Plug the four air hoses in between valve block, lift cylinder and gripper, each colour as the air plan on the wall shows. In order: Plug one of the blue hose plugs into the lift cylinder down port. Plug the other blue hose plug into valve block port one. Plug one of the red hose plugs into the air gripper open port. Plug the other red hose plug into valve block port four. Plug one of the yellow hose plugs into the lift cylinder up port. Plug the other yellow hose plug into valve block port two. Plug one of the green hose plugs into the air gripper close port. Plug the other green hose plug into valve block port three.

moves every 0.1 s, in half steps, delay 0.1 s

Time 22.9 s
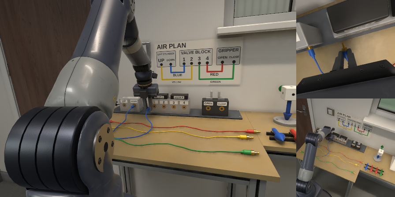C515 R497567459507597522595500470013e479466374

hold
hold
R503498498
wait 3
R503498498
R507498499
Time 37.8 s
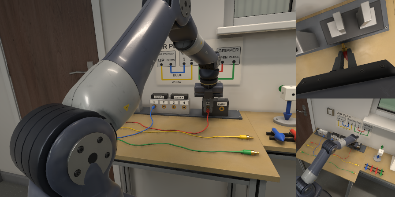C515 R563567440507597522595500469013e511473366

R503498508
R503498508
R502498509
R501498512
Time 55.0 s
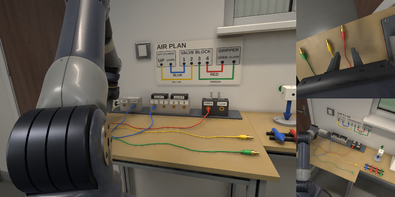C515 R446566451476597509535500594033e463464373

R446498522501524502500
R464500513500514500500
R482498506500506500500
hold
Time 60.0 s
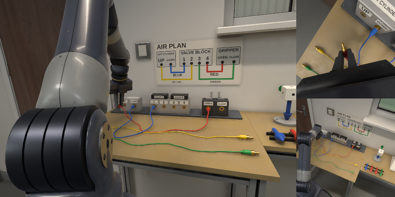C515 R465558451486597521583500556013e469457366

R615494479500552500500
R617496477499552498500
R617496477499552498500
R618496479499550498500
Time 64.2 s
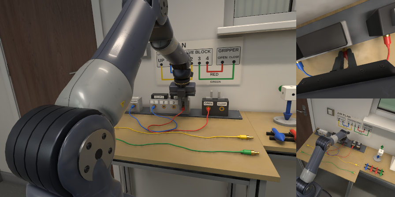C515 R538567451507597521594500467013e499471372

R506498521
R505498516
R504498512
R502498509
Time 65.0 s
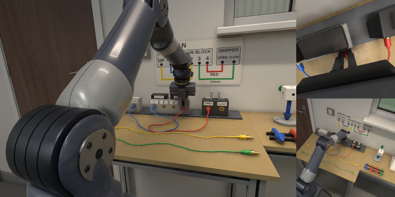C515 R538567453508597522594500467013e499471372

hold
hold
hold
R499498498500500500500
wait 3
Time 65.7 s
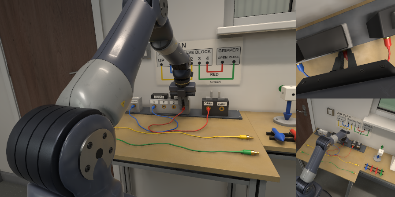C515 R538567453508597523594500467013e499471372

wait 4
R499498498500500500517
hold
hold
hold
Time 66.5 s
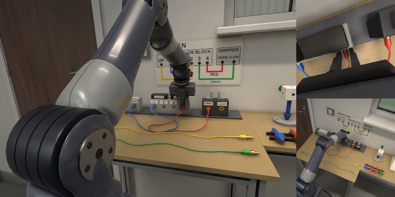C515 R538567453508597523594500467029e499471372

hold
hold
R497486492
R489470486
R475448481500492500500
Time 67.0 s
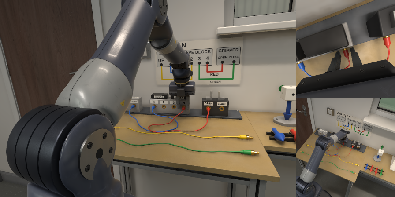C515 R538565452508597523594500467030e498470372

R460438481500480500500
R431454483500470500500
R405480485500464500500
R395494488500460500500
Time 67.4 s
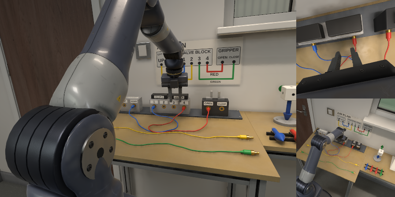C515 R525555448504597524599500483030e493461365

R392498488500454500500
R389500488500450500500
R386498487501446502503
R391498486500446503500
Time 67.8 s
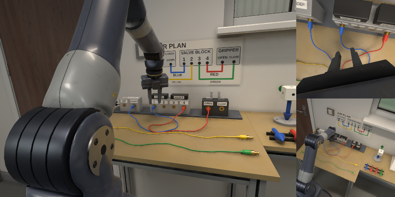C515 R501555446496597524598499519030e483456362

R391498486498444501500
R388498486500442500500
R388498486501444502500
R387500484501444502500
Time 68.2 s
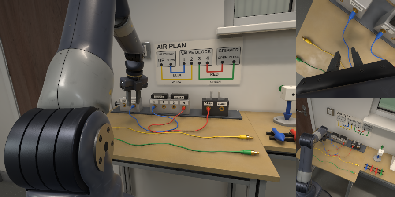C515 R477555444486597520581499558033e475454360

R382500485501444502500
R387508484501450502500
R388520483500454503500
R408536486498464501500
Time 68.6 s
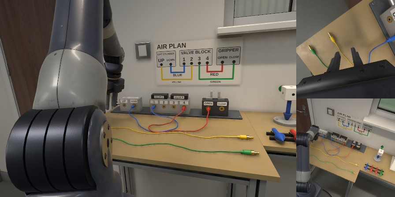C515 R451556441479597514552499585033e466454361

R425546488500472500500
R453538491501484502500
R472526494501492502500
R490512497
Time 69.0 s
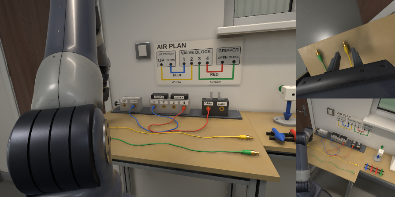C515 R436565439476597509535500594033e459457366

hold
R500498497
hold
R502500499
R502506499500498500500
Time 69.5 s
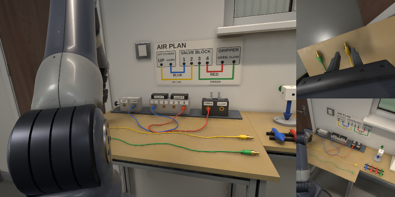C515 R435566439476597509535500594033e459458366

R500516500
R500528500500498500500
R500536500500496500500
R502532499
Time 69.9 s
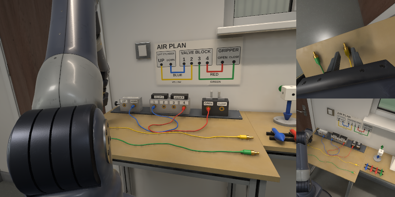C515 R435571439476597508533500594033e458460369

R502522499
R500512497
R500506497
hold
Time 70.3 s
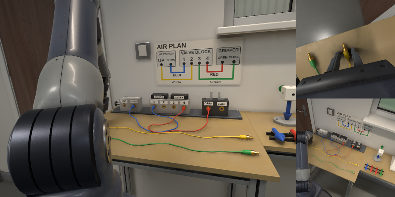C515 R435576439476597508532500595033e458463371

hold
R502498499500500500467
hold
hold
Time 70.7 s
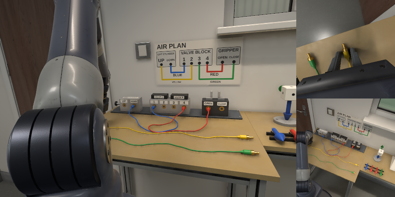C515 R435576439476597508532500595025e458463372

hold
hold
hold
hold
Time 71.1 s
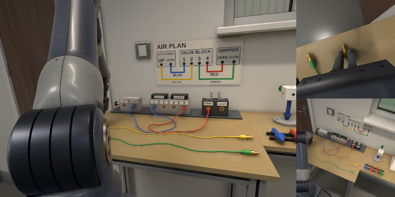C515 R435576439476597508532500595013e458463372

hold
hold
hold
R503498498
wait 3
R503486500
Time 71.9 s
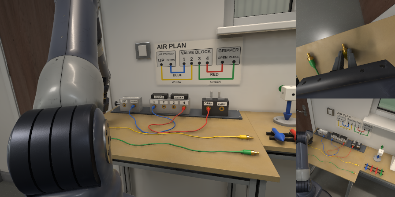C515 R436576439476597508532500595013e458463372

R506472505501502502500
R509458511501516502500
R512450516500532500500
R516454521499544498500
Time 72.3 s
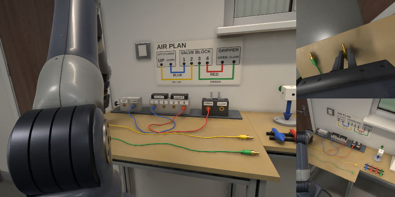C515 R436571441476597510537500593013e459461369

R521458527500552500500
R523468530500554500500
R525476532500554500500
R526484530500556500500
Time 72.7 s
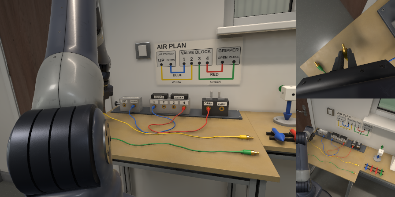C515 R441562447482597517568500573013e460458366

R527490532500554500500
R527494532500554500500
R527496532500556500500
R526500533500556500500
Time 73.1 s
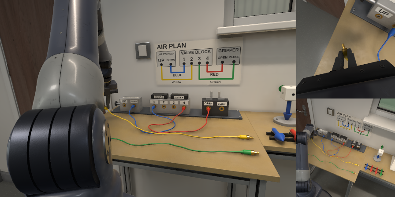C515 R446560454490597523592500539013e460459368

R525506536500554500500
R525512536500554500500
R525518536500554500500
R522520538500550500500
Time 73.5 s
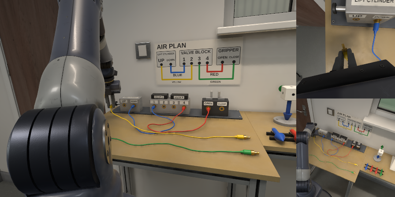C515 R452562462501597524600500498013e459464373

R521522537500540500500
R517516532500524500500
R512510526
R507502512501502502500
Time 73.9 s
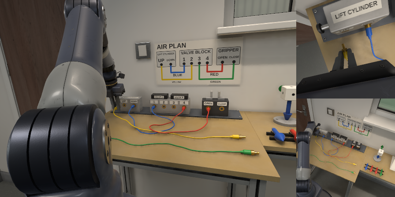C515 R456566470508597522595500469013e459473381

hold
hold
hold
R502500499
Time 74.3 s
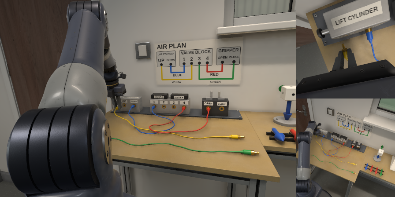C515 R457567472507597523595500468013e460474382

R504498499
R510496500
R511496501
R511498501500502500500
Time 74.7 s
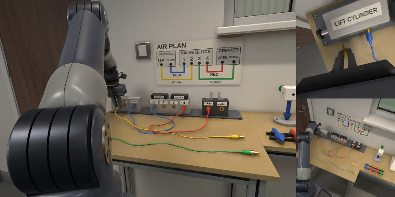C515 R458567473507597523595500468013e460475382

R511498501
R511496501
R510496500
R510498503
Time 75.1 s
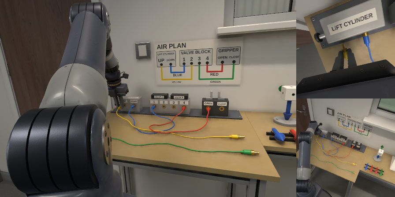C515 R460567473508597523594500467013e461475383

R508498507
R506498508
R503498508
R503498508
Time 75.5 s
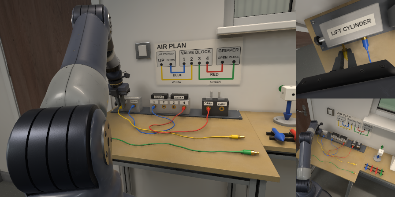C515 R462567475508597522594500467013e462477384

R505496509500500500500
R506498511
R504498512
R505498514
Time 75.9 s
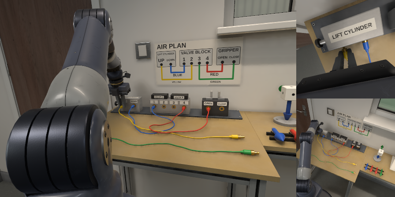C515 R462567477508597521594500467013e462479385

R505498514
R508498517
R508498519
R509498521
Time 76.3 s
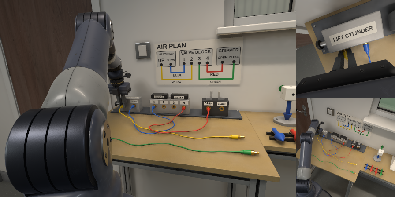C515 R463567478507598520594500467013e462481386

R504498512
R505498509
R502498506
R501498502
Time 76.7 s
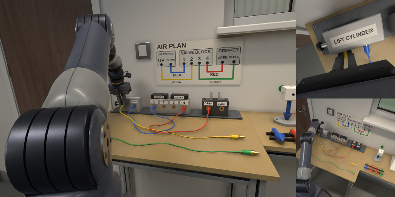C515 R463567479507598520595500467013e462482387

R500498497
R501498494
hold
R501498494
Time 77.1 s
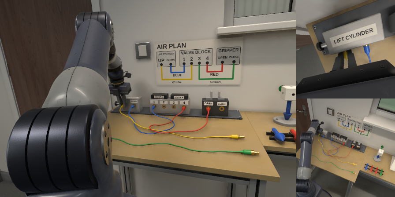C515 R463567479508597522595500467013e462480386

hold
hold
R500498497500500500500
hold
hold
hold
R500498497
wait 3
R500498497500500500517
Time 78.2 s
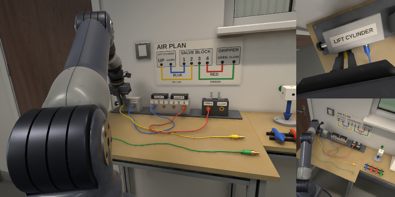C515 R463567479508597523595500467013e462480386

hold
hold
hold
hold
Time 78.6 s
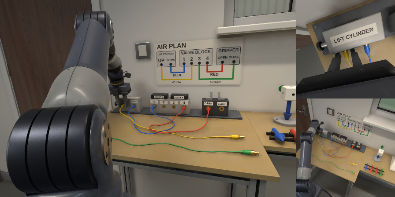C515 R463567479508597522595500467030e462480386

hold
R501484492
R505468484500502500500
R512448473500506500500
R525440463500512500500
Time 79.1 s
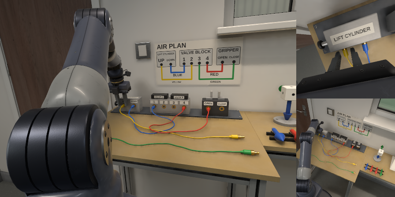C515 R463564477508597523594500467030e462477384

R549454449500518500500
R575480439500522500500
R586494438500526500500
R589498436500530500500
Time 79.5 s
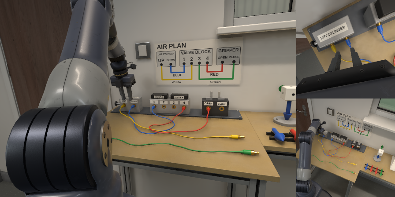C515 R473555467511597522590500455030e467466376

R588498434500532500500
R586498435500534500500
R589498436499536498500
R592498433499538498500
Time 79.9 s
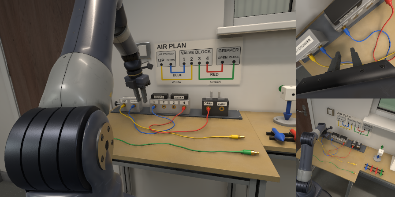C515 R492555453515597519576500435030e474459367

R590498433500538500500
R590498433500540500503
R591498432499542498500
R593498430499542498500
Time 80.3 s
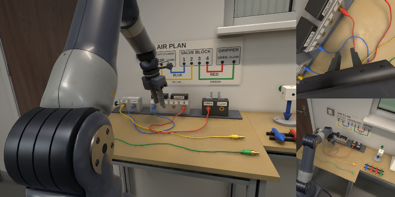C515 R512555439520597513554500416033e481454360

R593500430502540499500
R593498430502540499500
R594498429499542498500
R593498430499540498500
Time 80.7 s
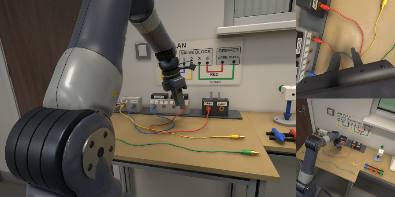C515 R532555423524597507525501403033e488452354

R593500430499536498500
R594500429499534498500
R593510430499532498500
R586522435500530500500
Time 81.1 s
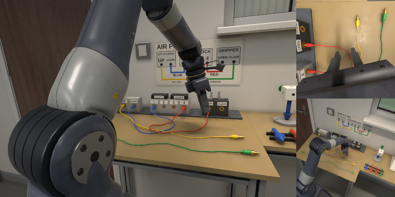C515 R553555408525597499497500400033e496452350

R574536445500524500500
R558544455500518497500
R538538471500510497500
R521528481
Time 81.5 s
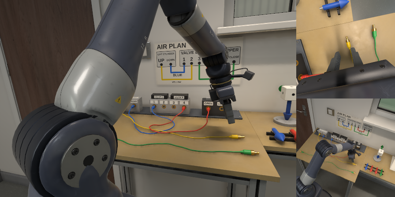C515 R569562395525597494478500402033e506456349

R508512491500502500500
hold
hold
hold
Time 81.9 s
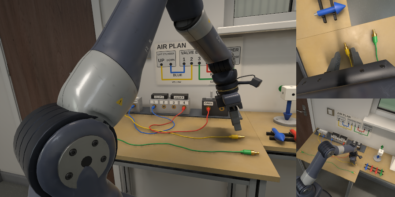C515 R572566393525597494475500403033e509458350

hold
hold
R497500500
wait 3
R499506498
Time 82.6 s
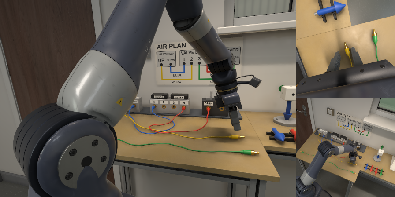C515 R572566393525597494476500403033e509458350

R498518497
R498530497
R499536496
R500532497
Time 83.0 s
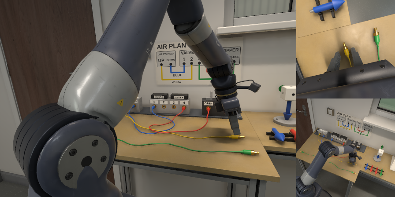C515 R572571393525597494476500403033e510459351

R499522498
R500512500
R500506500
R499502498
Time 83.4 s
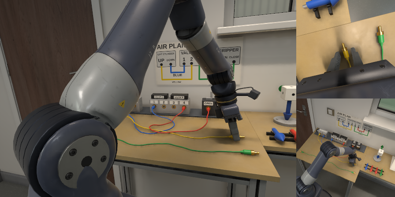C515 R572576393525597494476500403033e512462353

hold
hold
R500498500500500500467
hold
hold
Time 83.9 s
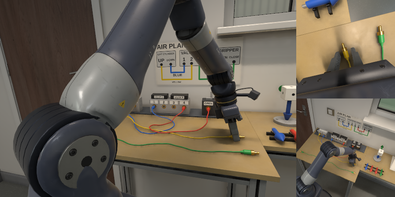C515 R572576393525597494476500403033e512462353

hold
hold
hold
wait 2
R496484501
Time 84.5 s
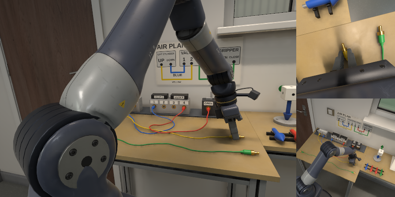C515 R572576393525597494476500403013e512462353

R492466506500498500500
R483444514500488500500
R472428522500476500500
R446434542500464500500
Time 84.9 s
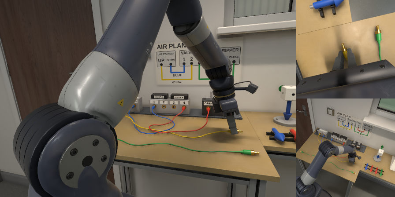C515 R570569395525597495479500402013e509459351

R423454557500454500500
R412476563500448500500
R409488566501446502500
R411496564500444503500
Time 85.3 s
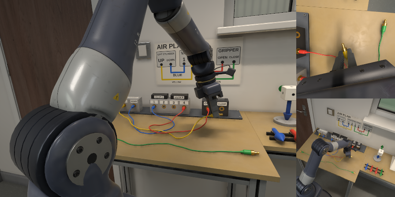C515 R555559406526597503513500401013e498453350

R411496564498442501500
R414496562501442502500
R412494563501442502500
R412496563501444502500
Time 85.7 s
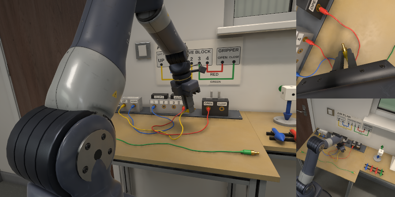C515 R536558421521597513554499416013e490452353

R408498567498444501500
R415510574498446501500
R424522582501450502500
R447534579501460502500
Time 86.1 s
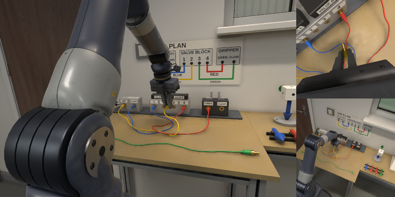C515 R516558437514597519584499446013e484454359

R467540574501470502500
R487530555501484502500
R501516534500494500500
R504506518
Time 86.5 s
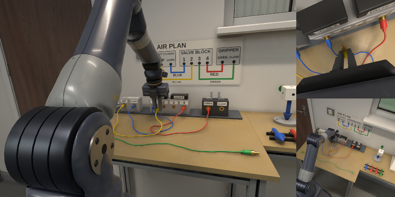C515 R508566452508597522594500466013e484463370

hold
hold
hold
hold
